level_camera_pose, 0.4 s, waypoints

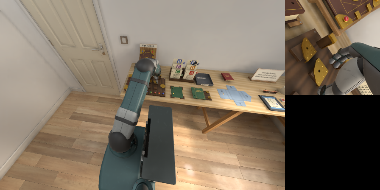R 155 707 755, 22 97 -6, 6 5 100, 59, tips 15 9 125, 24 84 125, 6 84 125. Base. Head -82 52. Camera 774, 0 79 62, 100 0 0
R539677439522597494506505600059t500500500i500500500m500500500 B500500500 E500500

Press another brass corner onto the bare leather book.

R539678439523597494506504600060 E501500
